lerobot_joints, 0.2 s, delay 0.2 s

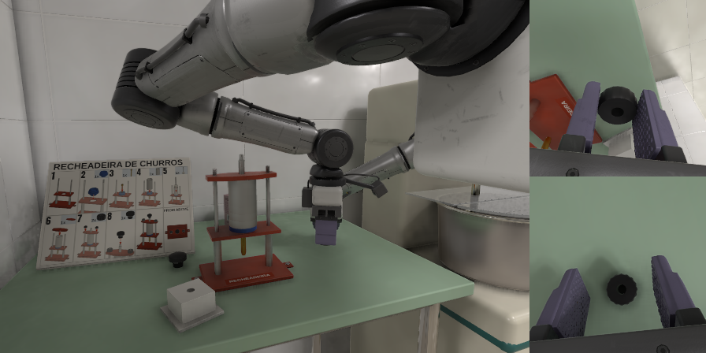R joints 71 7 -109 55 -145 65 106, 694 -105 868, 61 -35 -71, -49 -87 0, 57. L joints 84 30 -111 126 71 -75 159, 357 89 964, 1 1 -100, -87 50 0, 32. Torso joints 424. Base. Camera -161 387 1174, 94 -31 -15, -32 -95 -1
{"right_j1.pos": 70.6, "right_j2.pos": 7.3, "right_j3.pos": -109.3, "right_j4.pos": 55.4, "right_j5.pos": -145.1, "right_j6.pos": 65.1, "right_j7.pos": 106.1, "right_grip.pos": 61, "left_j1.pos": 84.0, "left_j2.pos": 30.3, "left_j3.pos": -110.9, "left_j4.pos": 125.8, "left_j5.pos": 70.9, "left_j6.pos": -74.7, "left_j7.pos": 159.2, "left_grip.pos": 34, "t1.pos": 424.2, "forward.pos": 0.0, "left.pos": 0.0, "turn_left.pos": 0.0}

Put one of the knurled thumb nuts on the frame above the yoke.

{"right_j1.pos": 70.6, "right_j2.pos": 7.2, "right_j3.pos": -109.3, "right_j4.pos": 55.4, "right_j5.pos": -145.1, "right_j6.pos": 65.0, "right_j7.pos": 106.1, "right_grip.pos": 61, "left_j1.pos": 91.0, "left_j2.pos": 33.9, "left_j3.pos": -103.4, "left_j4.pos": 123.2, "left_j5.pos": 83.5, "left_j6.pos": -79.7, "left_j7.pos": 160.5, "left_grip.pos": 25, "t1.pos": 424.1, "forward.pos": 0.0, "left.pos": 0.0, "turn_left.pos": 0.0}
